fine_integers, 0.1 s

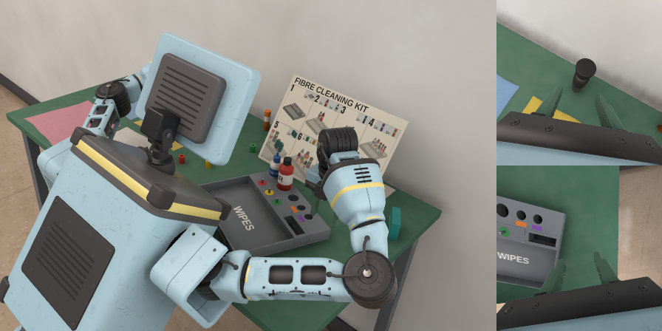R 412 -314 151, 1 0 -100, 8 -100 0, 52. L 760 479 83, 61 20 -76, 31 -95 0, 61. Base. Camera -420 -804 920, 61 56 -56, 70 -71 6
41230,-31444,15135,31348,1327,149,5185,76028,47855,8298,-28192,-4474,-10304,6142,0,0,0

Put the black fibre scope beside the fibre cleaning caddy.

41264,-31462,15107,31351,1327,145,5185,77685,48517,7430,-28144,-4569,-10296,5928,-2,-2,0
